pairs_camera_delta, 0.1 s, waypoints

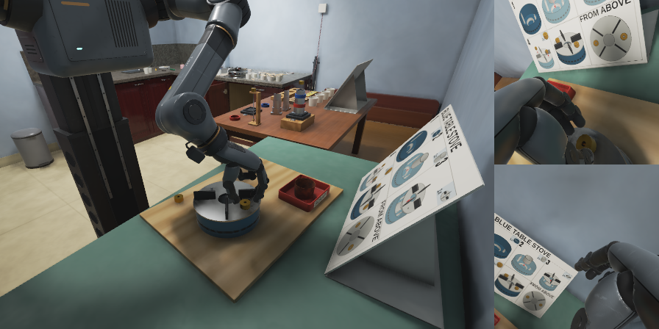R 68 -355 378, 1 88 48, 83 26 -50, 96, tips 17 -13 122, 29 106 123, 6 107 125, -18 107 121. L -3 71 550, 2 88 48, -96 15 -23, 27, tips 17 -25 123, 26 -69 124, 6 -69 124, -13 -40 66. Camera 424, -1 -88 -47

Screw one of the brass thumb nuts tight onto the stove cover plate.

R: position x=+1 y=+0 z=+1 rotation rx=+0.0 ry=+0.0 rz=-0.1 | L: position x=-1 y=+1 z=+0 rotation rx=-0.2 ry=-19.4 rz=-10.4 grip=-1 thumb thumb_x=+0 thumb_y=+0 thumb_z=+0 index index_x=+0 index_y=+1 index_z=+0 ring ring_x=+0 ring_y=+0 ring_z=-1
